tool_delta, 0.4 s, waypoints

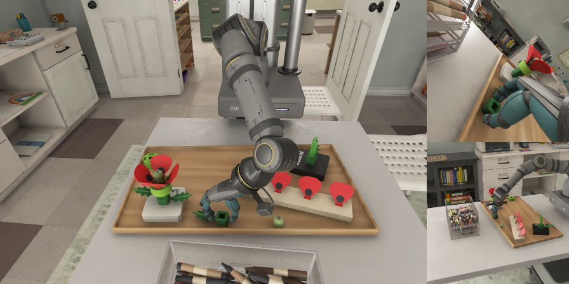R -6 488 374, 1 100 0, -97 1 23, 37, tips 13 14 105, 18 64 106, 3 64 105. Base. Camera 518, -3 59 81, 100 5 0

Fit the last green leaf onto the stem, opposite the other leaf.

R500500500500500500474t499509500i500490500m500492500 B500500500
